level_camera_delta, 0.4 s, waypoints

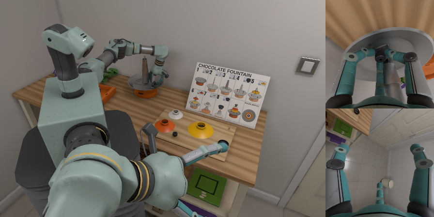R 73 373 270, 69 57 44, 70 -36 -62, 142, tips 0 -82 147, 71 41 147, -71 41 147. L -57 726 1283, -24 97 10, -30 2 -95, 26, tips 0 22 146, 18 -11 146, -17 -10 145. Camera 820, 0 59 81, 100 0 0

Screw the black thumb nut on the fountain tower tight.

R500500500500500500500 L500500500500502500495t500497500i497502500m501500501
